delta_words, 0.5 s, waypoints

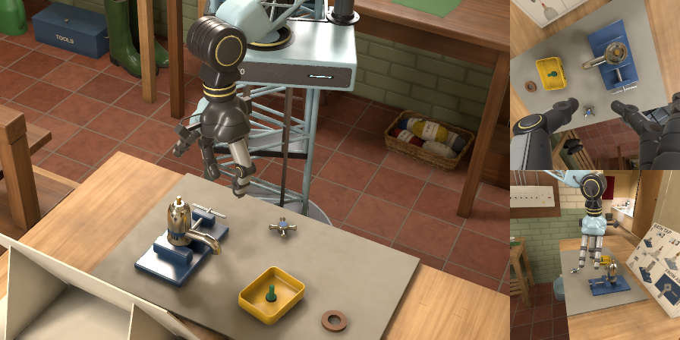R -19 960 1171, 8 99 -12, -59 14 79, 56, tips 0 -41 176, 30 126 156, 0 39 178, -30 124 157. Base. Camera 1144, 2 63 78, 100 -4 0

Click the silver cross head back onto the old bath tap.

R right 70 down 38 away 25 tipnear 10 ccw 49 tipleft 5 open 1t500500500i500498501m500501500r500499501 B500500500
